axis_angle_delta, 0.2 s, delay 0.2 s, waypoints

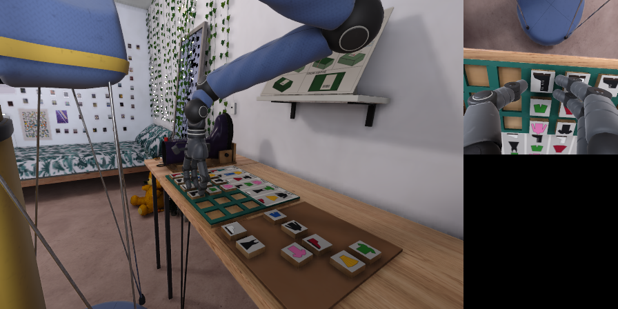R 379 -119 792, 0 0 -100, 17 99 0, 50, tips 0 -37 176, 15 36 178, -15 36 178. Camera -17 -719 1083, 66 71 -23, 74 -68 4

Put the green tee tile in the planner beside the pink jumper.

position: 2.5 -7.7 2.0; rotation: -0.12 -0.01 -0.99 0.9; gripper: 5.2; thumb: 0.0 -0.1 0.0; index: 0.0 0.0 0.0; middle: 0.0 0.0 0.0
